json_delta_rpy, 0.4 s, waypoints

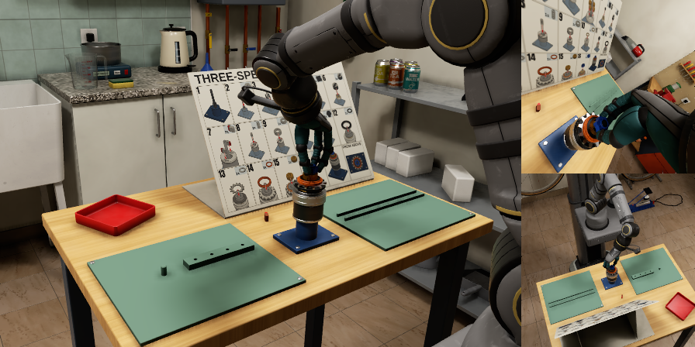R 489 -66 137, 0 0 -100, 20 -98 0, 16, tips 9 25 104, 20 54 105, 6 53 105. Base. Camera -108 461 422, 76 -54 -36, -57 -82 3

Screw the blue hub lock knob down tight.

{"arm": {"position": {"x": 1.6, "y": 1.0, "z": -0.1}, "rotation": {"roll": 0.2, "pitch": 0.0, "yaw": -5.1}, "grip": 0.02, "thumb": {"thumb_x": 11.9, "thumb_y": 28.0, "thumb_z": -12.0}, "index": {"index_x": -3.0, "index_y": -15.7, "index_z": -5.7}, "middle": {"middle_x": -1.0, "middle_y": -12.0, "middle_z": -6.0}}}
